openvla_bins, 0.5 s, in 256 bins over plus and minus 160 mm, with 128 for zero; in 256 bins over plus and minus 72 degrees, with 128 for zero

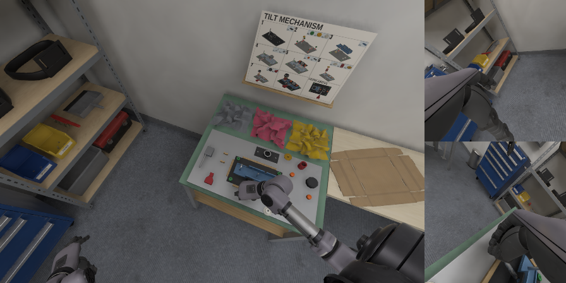R 152 257 843, 5 40 91, -100 -1 6, 2, tips 16 38 124, 21 49 121, 5 62 126, -12 43 56, -28 40 50. L -447 408 664, 0 50 87, 58 71 -41, 96, tips 15 12 123, 26 -105 124, 5 -106 125, -16 -106 122, -40 -102 103. Base. Head -36 60. Camera 1667, 0 -50 -87

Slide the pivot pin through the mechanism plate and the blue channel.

125 136 124 128 128 128 0 127 126 129 128 128 128 128 130 129 128 128 128 128 128 128 128 128 128 128 128 128 255 128 128 128 128 128 128 128 128 128 128 128 128 128 128 128 128 128 128 128 128
